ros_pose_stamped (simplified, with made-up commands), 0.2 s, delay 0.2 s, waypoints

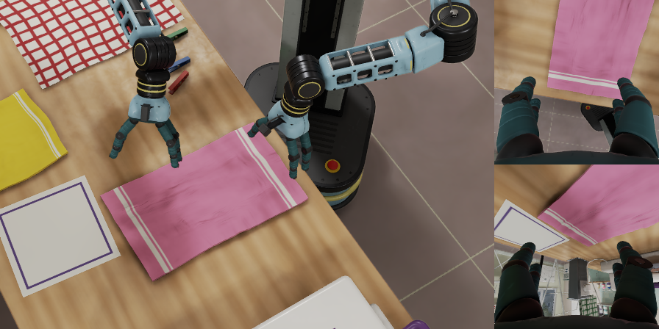R 625 -270 142, 62 5 -78, -8 100 0, 112, tips 18 -66 131, 19 66 131, -19 66 131, -19 -66 131. L 538 -2 135, 20 -14 -97, -57 -82 0, 112, tips 19 66 131, 19 -66 131, -19 -66 131, -19 66 131. Camera 1435 113 1653, -48 -10 -87, -24 97 2
right_pose: {position: {x: 0.6246, y: -0.2696, z: 0.1422}, orientation: {x: -0.036, y: 0.944, z: 0.013, w: 0.329}}
right_gripper: {position: 0.1117}
right_thumb: {thumb_x: 0.0182, thumb_y: -0.0664, thumb_z: 0.1310}
right_index: {index_x: 0.0186, index_y: 0.0656, index_z: 0.1313}
right_middle: {middle_x: -0.0186, middle_y: 0.0657, middle_z: 0.1312}
right_ring: {ring_x: -0.0186, ring_y: -0.0657, ring_z: 0.1312}
left_pose: {position: {x: 0.5378, y: -0.0017, z: 0.1352}, orientation: {x: 0.946, y: -0.299, z: 0.117, w: 0.038}}
left_gripper: {position: 0.1117}
left_thumb: {thumb_x: 0.0186, thumb_y: 0.0660, thumb_z: 0.1311}
left_index: {index_x: 0.0186, index_y: -0.0664, index_z: 0.1314}
left_middle: {middle_x: -0.0186, middle_y: -0.0659, middle_z: 0.1309}
left_ring: {ring_x: -0.0186, ring_y: 0.0660, ring_z: 0.1309}

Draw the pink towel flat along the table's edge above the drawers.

right_pose: {position: {x: 0.6213, y: -0.2706, z: 0.1460}, orientation: {x: -0.034, y: 0.945, z: 0.013, w: 0.326}}
right_thumb: {thumb_x: 0.0186, thumb_y: -0.0665, thumb_z: 0.1315}
right_index: {index_x: 0.0186, index_y: 0.0655, index_z: 0.1311}
left_pose: {position: {x: 0.5371, y: 0.0008, z: 0.1387}, orientation: {x: 0.947, y: -0.299, z: 0.115, w: 0.039}}
left_thumb: {thumb_x: 0.0186, thumb_y: 0.0659, thumb_z: 0.1311}
left_index: {index_x: 0.0186, index_y: -0.0655, index_z: 0.1315}
left_middle: {middle_x: -0.0186, middle_y: -0.0657, middle_z: 0.1310}
left_ring: {ring_x: -0.0186, ring_y: 0.0655, ring_z: 0.1310}
